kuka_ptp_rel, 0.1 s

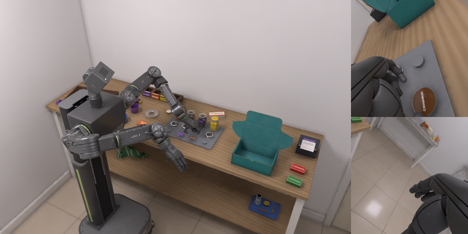R joints 124 26 -112 96 85 -67 71, 576 -65 311, 0 0 -100, 100 0 0, 81, tips 13 -10 103, 18 89 104, 3 90 105, -11 90 102, -24 88 86. L joints 51 98 -82 122 36 -43 75, 395 454 51, -1 0 -100, -93 -37 1, 35, tips 13 -7 92, 13 -71 94, 5 -37 63, -8 -34 55, -18 -33 50. Torso joints 752. Base. Camera 1113 -963 1348, -41 69 -59, 87 50 -2

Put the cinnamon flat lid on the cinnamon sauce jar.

R: PTP_REL {A1 -0.03, A2 -0.05, A3 0.00, A4 -0.09, A5 0.01, A6 0.01, A7 -0.04}
L: PTP_REL {A1 -0.01, A2 -0.04, A3 0.02, A4 -0.06, A5 0.04, A6 0.01, A7 -0.04}
L: GRIP(34.8)
